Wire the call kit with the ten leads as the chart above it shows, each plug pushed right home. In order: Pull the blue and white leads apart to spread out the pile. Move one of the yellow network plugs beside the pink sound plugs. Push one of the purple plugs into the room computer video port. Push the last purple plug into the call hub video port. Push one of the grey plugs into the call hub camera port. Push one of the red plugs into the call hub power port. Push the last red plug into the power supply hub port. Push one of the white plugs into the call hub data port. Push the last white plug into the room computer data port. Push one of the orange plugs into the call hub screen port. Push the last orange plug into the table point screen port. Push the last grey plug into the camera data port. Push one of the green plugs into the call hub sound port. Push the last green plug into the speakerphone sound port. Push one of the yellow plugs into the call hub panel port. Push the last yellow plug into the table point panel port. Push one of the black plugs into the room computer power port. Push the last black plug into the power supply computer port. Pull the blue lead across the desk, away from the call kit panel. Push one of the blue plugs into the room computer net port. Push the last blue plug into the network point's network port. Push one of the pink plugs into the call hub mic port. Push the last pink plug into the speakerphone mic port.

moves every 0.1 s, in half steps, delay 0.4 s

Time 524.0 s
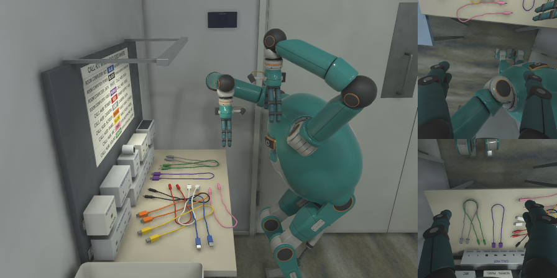C522 R514628573500600501502501400126t500425646i512574647m488574647e504582646 L550580515500600501497499600126t500575645i512426647m488426647e604555475

hold
B500501500
B500504500
B500509499
B500513499
B500517499
B500521498
B501525498
B501528498
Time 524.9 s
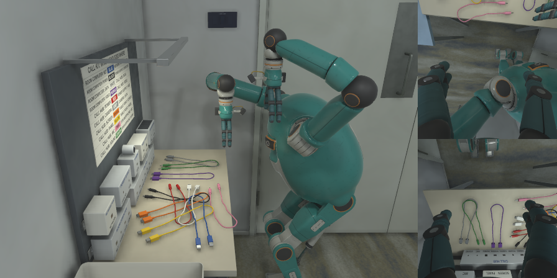C522 R514628572500600500502500400126t500425646i512574647m488574647e505582644 L550580514500600501497499600126t500575645i512426647m488426647e604555473

B500530498
B500533497
B500535497
B501537497
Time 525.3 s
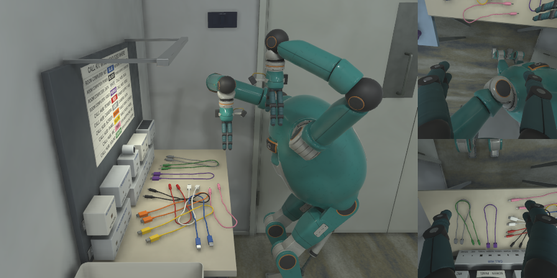C522 R514628564500600500502501400126t500425646i512574647m488574647e505582636 L550580506500600501498499600126t500575645i512426647m488426647e603555464

B501538497
B501538497
B500538497
B500538498
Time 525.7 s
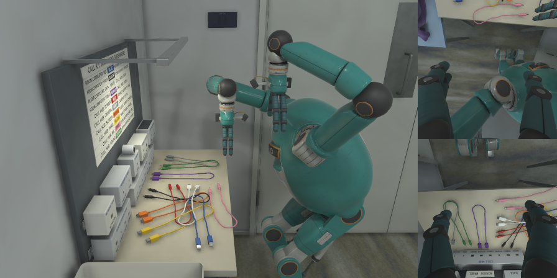C522 R514628550500600501501501400126t500425646i512574647m488574647e506582623 L549580492500600501498499600126t500575645i512426647m488426647e602555450

B500537498
B501535497
B501533497
B501531497
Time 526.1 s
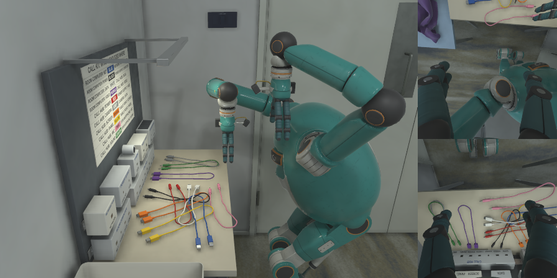C522 R514628534500600501500501400126t500425646i512574647m488574647e506582607 L548580476500600501499499600126t500575645i512426647m488426647e601555434

B500529498
B500526498
B500522499
B500518499
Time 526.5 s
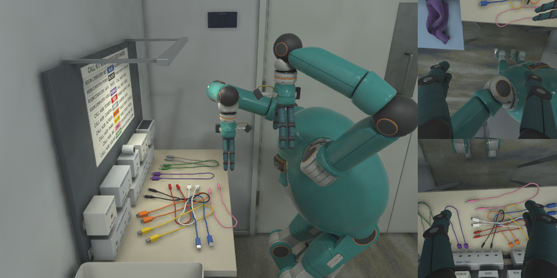C522 R513628520500600501499501400126t500425646i512574647m488574647e506582592 L547581461500600501500499600126t500575645i512426647m488426647e600555419

B500514499
B500510499
B500506499
hold
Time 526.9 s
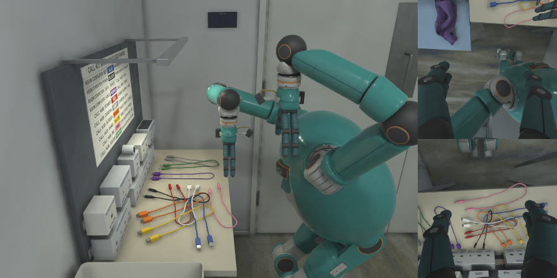C522 R513628509500600501499501400126t500425646i512574647m488574647e506582582 L547581449500600501501499600126t500575645i512426647m488426647e599555407

hold
hold
hold
hold
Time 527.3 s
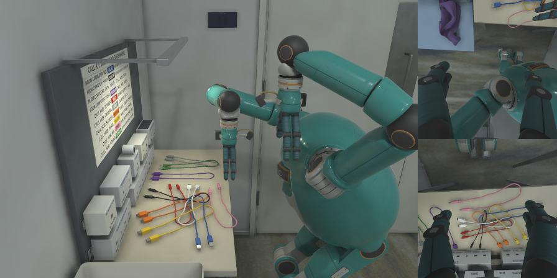C522 R513628504500600501499501400126t500425646i512574647m488574647e507582577 L547581445500600501501499600126t500575645i512426647m488426647e599555403

R500496500 L500498500e496500494
R500486500e498504495 L502486501e479500482
R500468500499500502500e496502492 L504470499499500502500e469490472
R501454498e501488492 L503456499e474474476
